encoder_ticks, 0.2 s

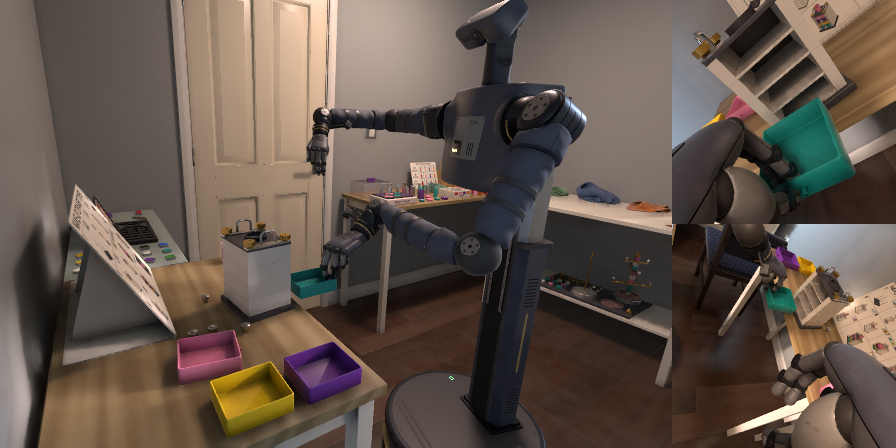R joints 75 90 -74 98 124 -74 -67, 420 -431 267, 0 0 -100, 34 94 0, 29, tips 15 25 124, 24 69 125, 6 69 125, -10 40 66, -22 40 59. L joints 31 11 -69 98 -19 -98 85, 502 30 47, 23 11 -97, -89 -38 -26, 0, tips 15 -39 124, 25 -51 126, 7 -54 125, -10 -42 56, -22 -42 51. Torso joints 758. Base. Camera 744 903 437, -27 -93 -26, -96 27 3
2902,3076,1201,3162,3460,1203,1284,29,15,25,124,24,69,125,6,69,125,-10,40,66,-22,40,59,2399,2176,1265,3161,1826,931,3020,0,15,-39,124,25,-51,126,7,-54,125,-10,-42,56,-22,-42,51,758,0,0,2048

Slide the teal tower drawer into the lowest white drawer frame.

2903,3076,1202,3163,3460,1202,1285,29,15,25,124,24,69,125,6,69,125,-10,40,66,-21,40,59,2423,2121,1268,3083,1829,948,3028,0,19,-56,117,22,-42,122,6,-46,121,-10,-43,55,-21,-41,51,757,0,0,2048
